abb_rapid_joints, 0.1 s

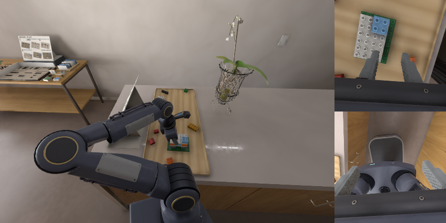R joints -41 18 1 60 -17 115 36, 367 -78 446, 0 0 -100, 0 -100 0, 110. L joints -6 -54 -49 131 -45 69 -41, 120 431 129, 28 -5 -96, -16 -99 0, 38. Torso joints 581. Base. Head 76 44. Camera -10 80 679, 17 70 -70, 97 -24 0
T_ROB_R: MoveAbsJ [-40.9,18.2,0.9,59.6,-16.7,115.0,36.5], vmax, fine, tool0;
T_ROB_R: g_MoveTo 110.0;
T_ROB_L: MoveAbsJ [-5.5,-54.4,-49.0,130.6,-44.8,69.0,-40.6], vmax, fine, tool0;
T_ROB_L: g_MoveTo 38.4;
Set_torso [581.1];
Set_base [0.0,0.0,0.0];
Set_head [76.0,44.1];

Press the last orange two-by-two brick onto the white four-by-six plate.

T_ROB_R: MoveAbsJ [-40.9,18.3,0.9,59.4,-16.7,115.1,36.4], vmax, fine, tool0;
T_ROB_L: MoveAbsJ [-0.5,-50.2,-50.4,136.0,-50.1,67.4,-33.8], vmax, fine, tool0;
T_ROB_L: g_MoveTo 41.4;
